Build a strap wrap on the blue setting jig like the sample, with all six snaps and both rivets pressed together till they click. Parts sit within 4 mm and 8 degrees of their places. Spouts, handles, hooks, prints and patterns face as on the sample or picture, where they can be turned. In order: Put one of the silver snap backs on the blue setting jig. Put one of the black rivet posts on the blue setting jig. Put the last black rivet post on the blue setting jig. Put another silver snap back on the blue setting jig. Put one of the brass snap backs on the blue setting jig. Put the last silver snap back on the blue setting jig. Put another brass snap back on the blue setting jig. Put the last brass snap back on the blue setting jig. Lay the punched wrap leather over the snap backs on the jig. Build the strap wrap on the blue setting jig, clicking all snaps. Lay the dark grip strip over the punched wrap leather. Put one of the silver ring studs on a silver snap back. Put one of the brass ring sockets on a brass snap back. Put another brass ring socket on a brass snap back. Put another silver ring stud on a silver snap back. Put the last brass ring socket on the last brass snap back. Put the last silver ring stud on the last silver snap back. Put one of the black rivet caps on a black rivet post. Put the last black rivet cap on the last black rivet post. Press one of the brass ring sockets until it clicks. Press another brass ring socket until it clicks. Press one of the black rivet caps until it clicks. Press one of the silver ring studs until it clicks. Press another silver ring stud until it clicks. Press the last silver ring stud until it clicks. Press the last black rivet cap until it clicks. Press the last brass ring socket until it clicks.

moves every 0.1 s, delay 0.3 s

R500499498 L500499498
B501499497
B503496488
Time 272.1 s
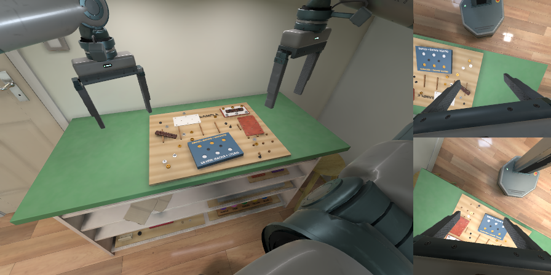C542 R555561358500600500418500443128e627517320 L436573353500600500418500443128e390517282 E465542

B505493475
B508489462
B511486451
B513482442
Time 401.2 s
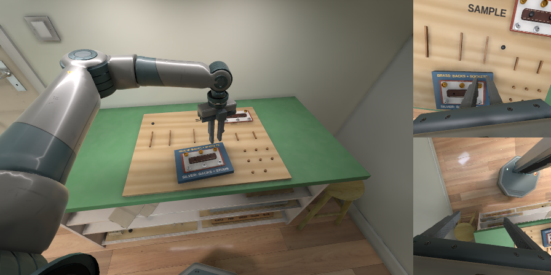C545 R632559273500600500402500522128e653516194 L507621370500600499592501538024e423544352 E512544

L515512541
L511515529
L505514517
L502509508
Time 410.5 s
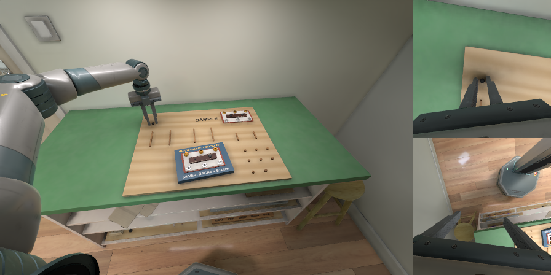C545 R633559273500600500403500522128e653516194 L430632410500600500592500538024e384553339 E512544

hold
L499498499
L499493499
L500484498
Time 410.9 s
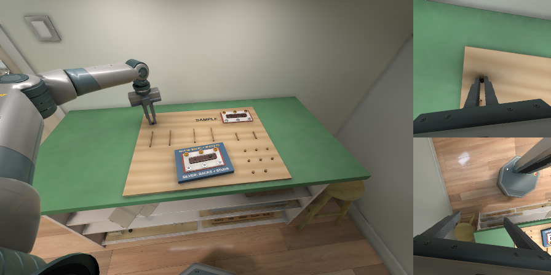C545 R633559273500600500402500522128e653516194 L430632410500600501592500538012e384553338 E512544

L505468493e500483500
L512456485
L524455473
L533464461499500500500
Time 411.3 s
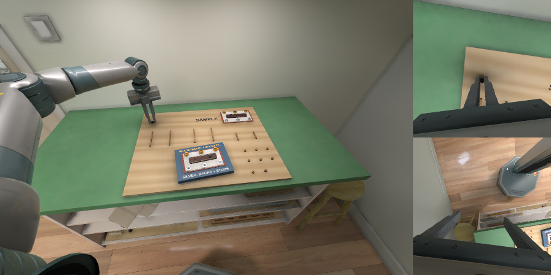C545 R633559273500600500403500522128e653516194 L430629410500600501592500538012e384552338 E512544

L539478455
L541489453e501492500
L542497452e504494502
L543499452
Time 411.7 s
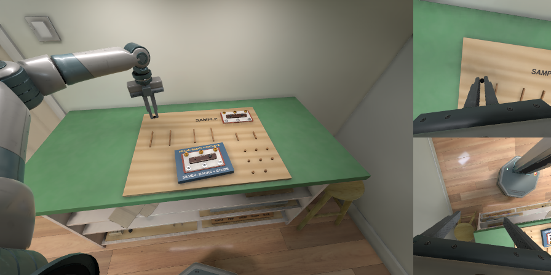C545 R633559273500600500402500522128e653517194 L439615400500600501592500538012e381545336 E512544

L543500451
L543500451
L542500452
L542500452e520495511
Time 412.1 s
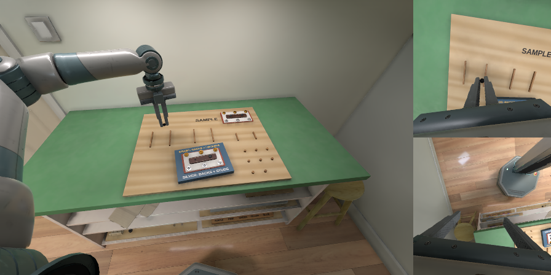C545 R633560273500600500402500522128e653517194 L454614383500600501592500538012e382543336 E512544

L542500452
L542501452
L539502455
L534504460
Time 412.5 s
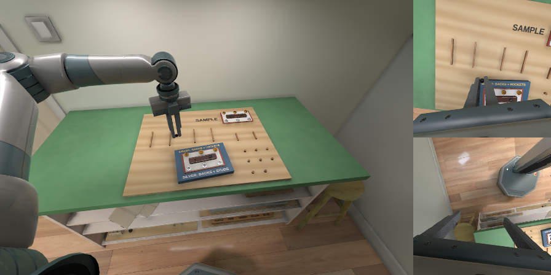C545 R633560273500600500403500522128e653517194 L469614366500600501592500538012e387542339 E512544

L525505470
L516506480
L508504490
hold
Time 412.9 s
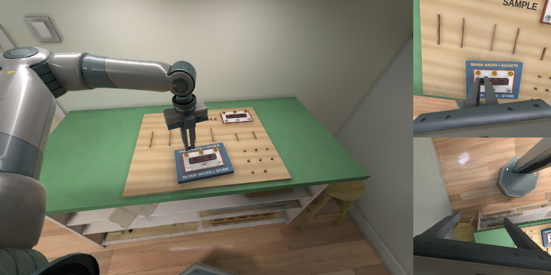C545 R633560273500600500403500522128e653517194 L482615351500600501592500538012e397541344 E512544

hold
L499499499
hold
L499501499
L499509500
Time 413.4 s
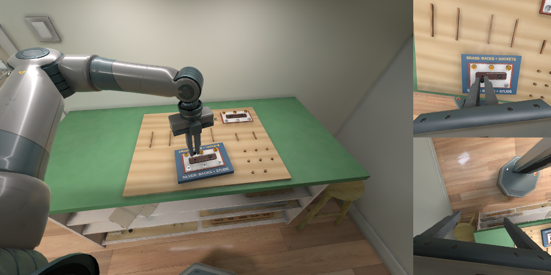C545 R633560273500600500403500522128e653517194 L486616347500600500592500538012e401542346 E512544

L499518500e504509502
L499522500e503510502
L499519500
L499513499
L499508499
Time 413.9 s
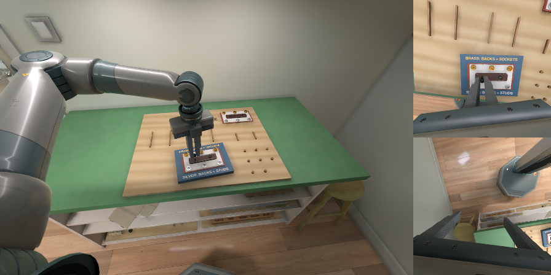C545 R633560273500600500403500522128e653517194 L486621347500600500592500538012e401543346 E512544

hold
hold
hold
L499500500500500500512
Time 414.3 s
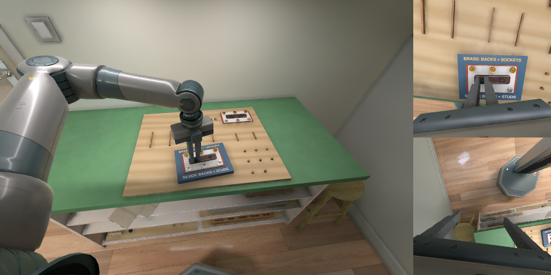C545 R633560273500600500403500522128e653517194 L486626347500600500592500538012e402546347 E512544

hold
hold
L499499499
L499496499
